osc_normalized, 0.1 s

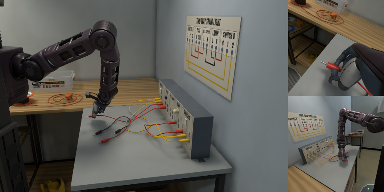R 226 -315 837, -13 35 -93, 93 36 0, 1, tips 14 28 90, 16 48 92, 6 36 54, -8 34 49, -18 33 44. Base. Camera -782 -731 1309, 93 15 -32, 16 -99 0

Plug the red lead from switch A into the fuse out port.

[0.000, 0.000, 0.000, 0.000, 0.000, 0.000, 1.00, 0.000, 0.000, 0.000, 0.000, 0.000, 0.000, 0.000, 0.006, -0.003, 0.000, 0.006, -0.004, -0.001, 0.006, -0.003, 0.000, 0.000, 0.000]
